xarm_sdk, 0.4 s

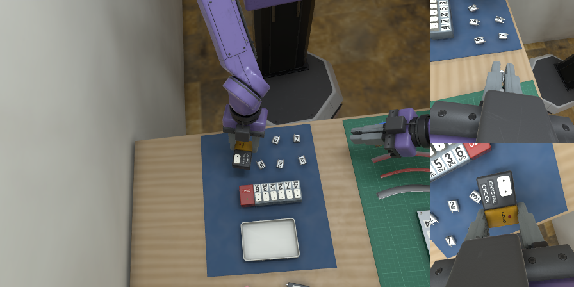R 525 -242 852, 17 -11 -98, -32 -95 5, 44. L 564 22 872, -34 -74 -57, -91 42 0, 8. Camera 887 -254 1680, -42 -6 -91, 14 98 -13
right.set_servo_cartesian([524.7, -241.7, 852.3, 177.0, -11.1, -17.9])
right.set_gripper_position(398)
left.set_servo_cartesian([564.2, 22.4, 872.4, -179.8, -54.9, -115.0])
left.set_gripper_position(70)

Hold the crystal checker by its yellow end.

right.set_servo_cartesian([522.2, -196.1, 851.9, 176.9, -9.7, 1.5])
right.set_gripper_position(310)
left.set_gripper_position(0)
